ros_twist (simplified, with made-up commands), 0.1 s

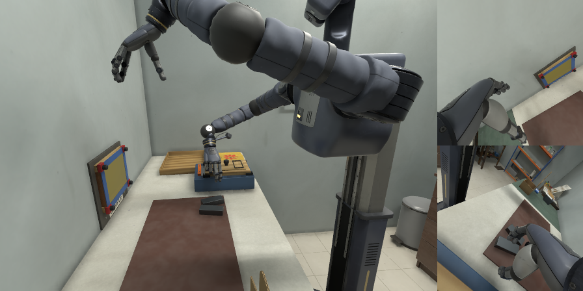R 389 -313 118, 0 0 -100, -14 99 0, 61, tips 15 9 124, 24 85 126, 6 85 126, -10 40 66, -22 39 59. L 610 -10 569, 0 0 -100, -100 0 0, 96, tips 15 12 123, 21 -106 124, 4 -106 125, -13 -107 122, -28 -104 102. Camera 448 675 556, -7 -96 -28, -100 8 -3

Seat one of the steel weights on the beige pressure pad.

right_twist: {linear: {x: 0.063, y: 0.159, z: -0.072}, angular: {x: 0.00, y: 0.01, z: 0.37}}
right_gripper: {position: 0.062}
right_thumb: {thumb_x: 0.000, thumb_y: 0.000, thumb_z: 0.000}
right_index: {index_x: 0.000, index_y: 0.000, index_z: 0.000}
right_middle: {middle_x: 0.000, middle_y: 0.000, middle_z: 0.000}
right_ring: {ring_x: 0.000, ring_y: 0.000, ring_z: 0.000}
right_little: {little_x: 0.000, little_y: 0.000, little_z: 0.000}
left_twist: {linear: {x: 0.000, y: 0.000, z: 0.000}, angular: {x: 0.00, y: 0.00, z: 0.00}}
left_gripper: {position: 0.096}
left_thumb: {thumb_x: 0.000, thumb_y: 0.000, thumb_z: 0.000}
left_index: {index_x: 0.000, index_y: 0.000, index_z: 0.000}
left_middle: {middle_x: 0.000, middle_y: 0.000, middle_z: 0.000}
left_ring: {ring_x: 0.000, ring_y: 0.000, ring_z: 0.000}
left_little: {little_x: 0.000, little_y: 0.000, little_z: 0.000}
